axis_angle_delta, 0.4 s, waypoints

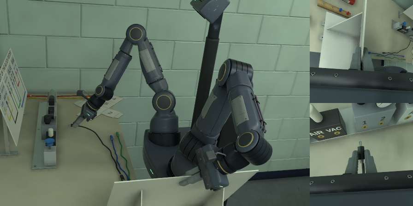R 462 -324 944, 59 -11 -80, -18 -98 0, 13. L 240 488 1202, 56 -43 -71, -3 -87 50, 3. Base. Camera 599 1181 1788, -30 -85 -42, -95 29 10

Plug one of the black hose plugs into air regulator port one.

right position: 2.1 -2.7 -4.8; rotation: 0.07 0.27 0.96 7.8; gripper: 0.0
left position: 0.0 -0.1 0.1; rotation: -0.97 0.16 0.18 0.3; gripper: 0.0
base: 0.0 0.0 0.0
